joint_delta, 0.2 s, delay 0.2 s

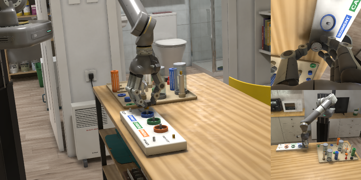R joints -40 72 -55 104 59 62 73, 581 -18 71, -2 -2 -100, -79 -62 3, 36, tips 0 -28 176, 30 22 177, 0 31 179, -30 20 177. Torso joints 893. Base. Camera 951 -1618 534, -24 94 -25, 97 23 -7

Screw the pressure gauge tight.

R493515485496509523610506t500497500i500503500m500504500r500502500 B500500500
